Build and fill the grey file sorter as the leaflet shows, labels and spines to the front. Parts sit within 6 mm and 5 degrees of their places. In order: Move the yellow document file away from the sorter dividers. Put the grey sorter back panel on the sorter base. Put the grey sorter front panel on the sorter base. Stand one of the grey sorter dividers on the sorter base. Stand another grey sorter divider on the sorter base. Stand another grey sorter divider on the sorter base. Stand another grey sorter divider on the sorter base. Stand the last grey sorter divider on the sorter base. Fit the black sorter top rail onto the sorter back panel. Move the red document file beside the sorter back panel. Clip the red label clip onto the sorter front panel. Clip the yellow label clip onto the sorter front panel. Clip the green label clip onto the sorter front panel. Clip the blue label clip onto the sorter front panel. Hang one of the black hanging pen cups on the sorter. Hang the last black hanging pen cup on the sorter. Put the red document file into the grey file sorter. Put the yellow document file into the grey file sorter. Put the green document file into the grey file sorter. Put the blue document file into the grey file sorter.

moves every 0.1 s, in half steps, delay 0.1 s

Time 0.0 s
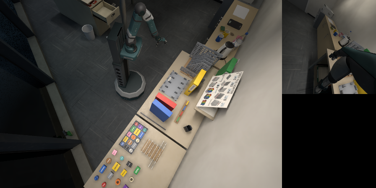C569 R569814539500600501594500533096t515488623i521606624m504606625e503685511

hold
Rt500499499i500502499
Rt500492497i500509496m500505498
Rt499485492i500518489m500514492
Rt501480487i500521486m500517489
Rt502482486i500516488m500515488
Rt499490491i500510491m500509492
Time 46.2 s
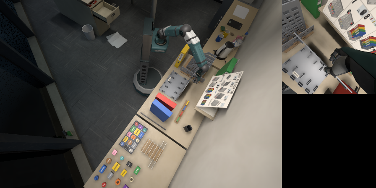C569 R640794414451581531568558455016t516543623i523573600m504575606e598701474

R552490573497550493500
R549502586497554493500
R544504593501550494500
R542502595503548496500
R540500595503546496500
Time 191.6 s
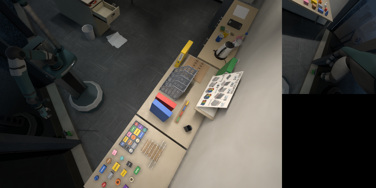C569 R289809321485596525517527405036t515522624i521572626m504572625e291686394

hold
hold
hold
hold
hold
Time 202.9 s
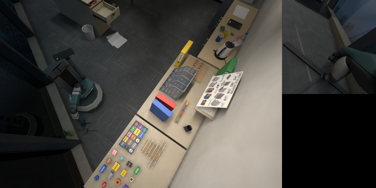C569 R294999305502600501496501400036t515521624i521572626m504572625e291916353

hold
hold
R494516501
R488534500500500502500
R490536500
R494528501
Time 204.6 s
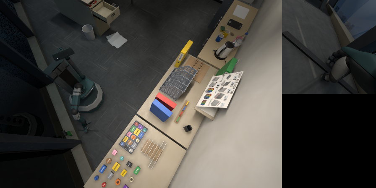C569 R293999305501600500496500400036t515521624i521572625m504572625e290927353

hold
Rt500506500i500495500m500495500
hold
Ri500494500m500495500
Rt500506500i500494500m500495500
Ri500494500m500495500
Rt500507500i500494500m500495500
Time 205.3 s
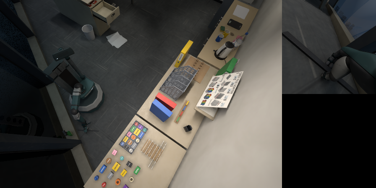C569 R293999306501600500496500400026t515524625i521565626m504565625e290927353

Rt500508499i500494500m500495500
Rt500509499i500494500m500495500
Rt501510499i500494500m500495500
Ri500493500m500494500
Rt501504499i500497499m500499500
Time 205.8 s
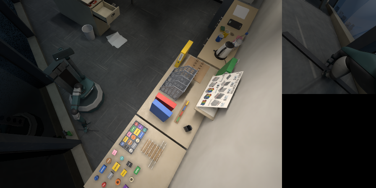C569 R293999305501600500496500400014t515529625i521558626m504559626e290927353

Rt501511497i500493497m501498498
Rt502518494i499490495m501496497
Rt502522493i499487495m501494497
hold
Rt502521493
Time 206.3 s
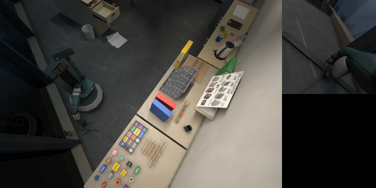C569 R293999306501600500496500400011t515531625i521556625m505557625e290927353

hold
hold
R500488502
R499476506
R499468506
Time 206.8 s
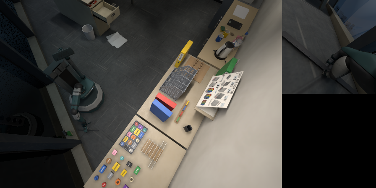C569 R293999306501600500496500400011t515531625i521556626m505558625e290926353

R501470508
R501468508
R501470506
R499480504
hold
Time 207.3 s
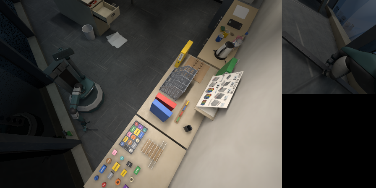C569 R293999308501600500496500400011t515531625i521556626m505558625e290918353

hold
hold
R519484497504496499500
R539464499510492500500
R561446509510486502500
R575440522508480501500
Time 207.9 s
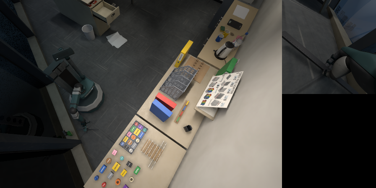C569 R296999308501600503499503400011t515531625i521556626m505558625e293913353

R580436531508480501500
R579434537506480501500
R578434543504480501500
R577434545502480500500t503521493m500494497
R575432546502480500500
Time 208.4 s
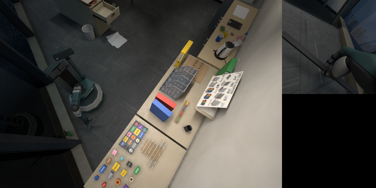C569 R316999316498600508517508402011t515531625i521556626m505558625e305895358

R573432546500480500500
R573432548500480500500
R573432548500480500500
R573430548498480500500
R572430550498480498500
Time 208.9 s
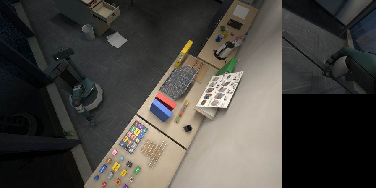C569 R334999328496600507535508407011t515531625i521556626m505558625e317877369

R572430550498480498500
R571430548498480498500
R571430548498480498500
R571428548498480498500
R571428548498482498500
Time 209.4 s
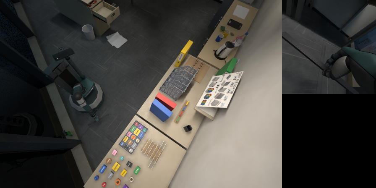C569 R352999341496600504551505414011t515531625i521556626m505558625e323861385

R571426546499482496500
R571426546499482496500
R571426544498482498500
R571428544500482498500
R571428544500482498500
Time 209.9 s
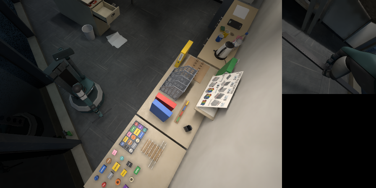C569 R370979352498600501565502424011t515531625i521556626m505558625e322848403

R570430541499484496500
R566434539500484498500
R559440535500486498500
R555446532500488498500
R553448530500488498500t504521493
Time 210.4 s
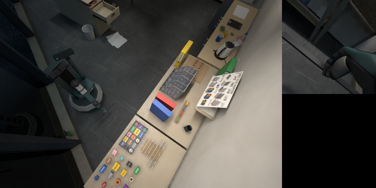C569 R387961362499600500576501435011t515531625i521556626m505558625e319842415

R553450532500488500500
R551450532500488500500
R549452529500490498500
R540460526500492498500
R531470520500494500500
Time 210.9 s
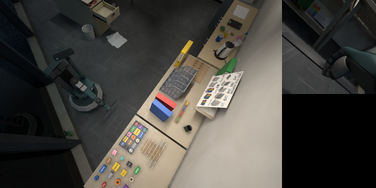C569 R400948369500600500582500443011t516531625i521556626m505557625e317840421

R516484511
R507496505500498500500
hold
hold
hold
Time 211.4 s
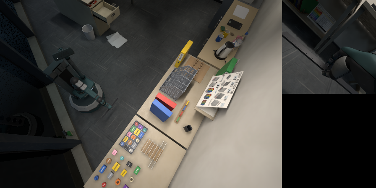C569 R404944372500600500584500446011t516531625i521556626m505557625e317840422

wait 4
R500498502
R500492502e500494500
R500484500e500484500
R500476498e500476498
R500470500e500470500
R500462500e500464500
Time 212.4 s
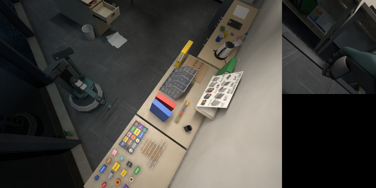C569 R404941372500600500584500446011t516531625i521556626m505557625e317837422

R500456500e498458502
R500450500e496456501
R500450500e495456503
R500454500e498458502
R500460500e500460500
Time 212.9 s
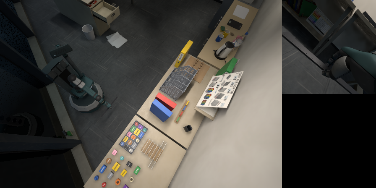C569 R404929372500600500584500446011t516531625i521556626m505557625e317826423

R500460500e500460500
R500458500e500460500
R500460500t502521493i499487495m500495498e500460500
R500462500e502460498
R500460500e502458500
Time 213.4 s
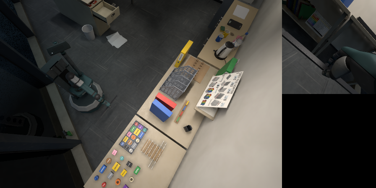C569 R404918372500600500584500446011t515531625i522556626m505557625e316815423

R500456500e500456500
R500456500e500458500
R500460500e500458500
R500458500e500458500
R500458500e500458500
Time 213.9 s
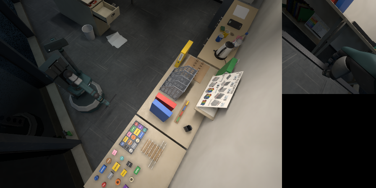C569 R404907372500600500584500446011t515531625i522556626m505558625e317804423

R500458500e500458500
R500458500e500458500
R500458500e500458500
R500458500e500458500
R500458500e500458500
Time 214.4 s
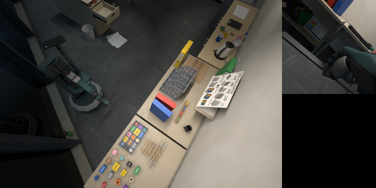C569 R404896372500600500584500446011t515531625i522556626m505558625e317793423

R500456500e500458500
R500460500e500458500
R500460500e500458500
R500460500e500458500
R500456500e500458500
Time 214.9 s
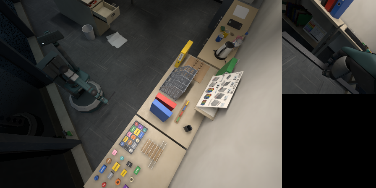C569 R404885372500600500584500446011t515531625i522556626m505558625e317782423

R500456500e500458500
R500456500e500458500
R500458500e500458500
R500458500e500458500
R500460500e500458500
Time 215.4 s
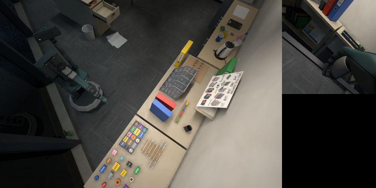C569 R404873372500600500584500446011t515531625i522556626m505558625e317770423

R500462500e502458498
R500468500e505460497
R500474500e505466497
R500482500e502478498
R500490500
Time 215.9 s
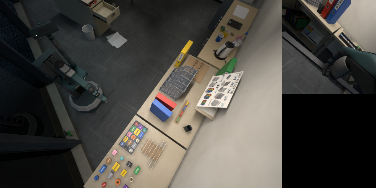C569 R404864372500600500584500446011t515531625i522556626m505558625e317760422

hold
hold
hold
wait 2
R500494500t504521493
R500486500e500488500
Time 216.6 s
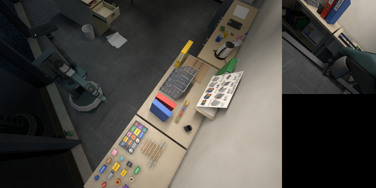C569 R404863372500600500584500446011t515531625i522556626m505558625e317759422

R500478500e500476500
R500472500e502470498
R498466500e500464500
R500458500e500458500
R500452500e498456502
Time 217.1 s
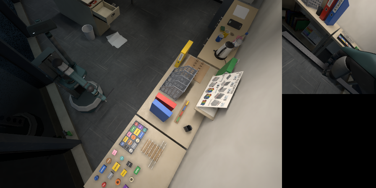C569 R404857372500600500584500446011t516531625i522556626m505558625e317753422

R500446500e493456503
R500450500e495458503
R500456500e500458500
R500458500e500458500
R500456500e500458500
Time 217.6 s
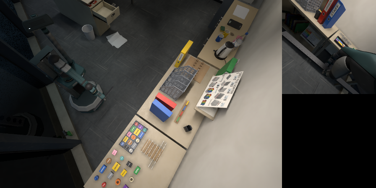C569 R404844372500600500584500446011t516531625i522556626m505558625e317741423

R500458500e500458500
R500460500e500458500
R500460500e500458500
R500458500e500458500
R500458500e500458500
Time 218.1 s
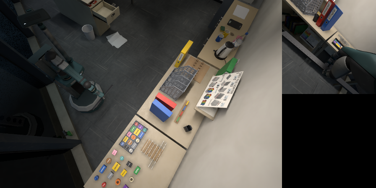C569 R404833372500600500584500446011t516531625i522556626m505558625e317730423

R500460500e500458500
R500456500e500458500
R500456500e500458500
R500458500e500458500
R500458500e500458500
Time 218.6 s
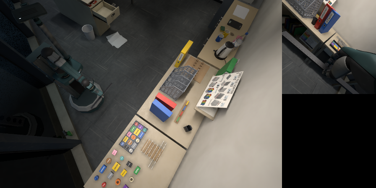C569 R404821372500600500584500446011t516531625i522556626m505558625e317719423

R500458500e500458500
R500456500e500458500
R500458500e500458500
R500458500e500458500
R498458500e500458500
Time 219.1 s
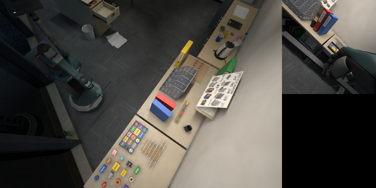C569 R404810372500600500584500446011t516531625i522556626m505558625e317707423

R500456500e500458500
R500456500e500458500
R500460500e500458500
R500460500e500458500
R500458500e500458500
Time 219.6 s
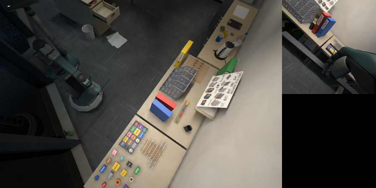C569 R404799372500600500584500446011t516531625i522556626m505558625e317696423

R500456500e500458500
R500458500e500458500
R500458500e500458500
R500460500e502458498
R500466500e505458497
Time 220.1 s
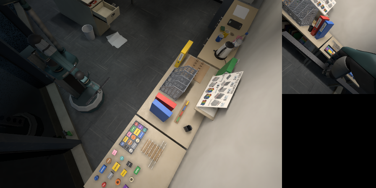C569 R404788372500600500584500446011t516531625i522556626m505558625e317685423

R500476500e505466497
R500482500e502478498
Re500490500
hold
hold
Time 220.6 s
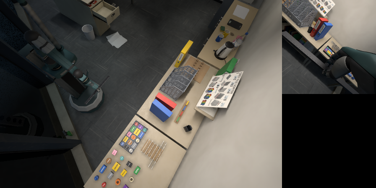C569 R404782372500600500584500446011t516531625i522556626m505558625e318677422

hold
B501500502
B504500507
R500498500 B509500514
B513500522
R502500500 B518500530
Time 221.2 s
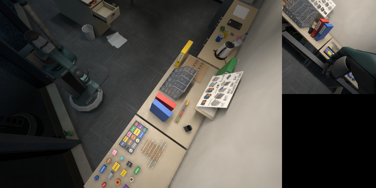C569 R406782373500600500585500447011t516531625i522556626m505558625e319677422

B522501537
B527501544
R502500500t502521493m500496499 B531501549
B535502555
R502500500 B538502561
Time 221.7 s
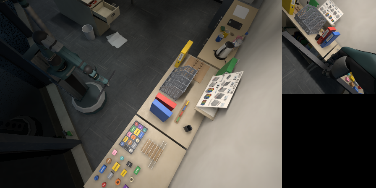C569 R427782387500600500592500460011t516531625i522556626m504558625e334677423

B541502565
B544503570
B547503575
R502500502 B549504577
Rm500494497 B550504580
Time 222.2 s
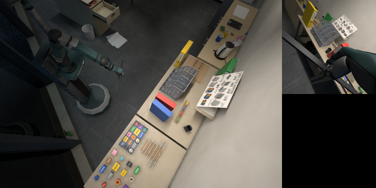C569 R455782413500600500598500482011t515532625i522556626m504558626e358677428

R500498502 B552504583
B553504583
B554505585
R500500502 B554505585
B553505583
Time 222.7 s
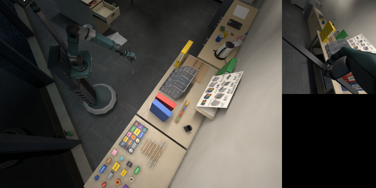C569 R484782462500600501599500516011t515532625i522556626m504558625e386677442

B552504582
B551504580
B550504579
B548504577
B546504572
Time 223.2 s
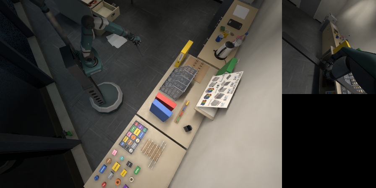C569 R495782514500600501589500545011t515532625i522556626m504558625e407677465

B543504568
B540503562
Rt504521493m500495498 B537503556
B534503552
R500498500 B530502546
